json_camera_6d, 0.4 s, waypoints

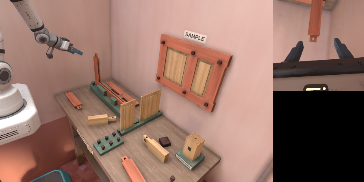R -379 -243 1106, 54 23 81, -78 -21 59, 76. Base. Camera 1503, 5 -85 -52
{"arm": {"position": [-0.379, -0.243, 1.106], "rotation": [-0.310, 0.948, -0.067, -0.781, -0.214, 0.587], "gripper": 0.076}, "base": [0.000, 0.000, 0.000]}

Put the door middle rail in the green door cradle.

{"arm": {"position": [-0.389, -0.211, 1.112], "rotation": [-0.156, 0.894, -0.420, -0.954, -0.026, 0.300], "gripper": 0.076}, "base": [0.000, 0.000, 0.000]}
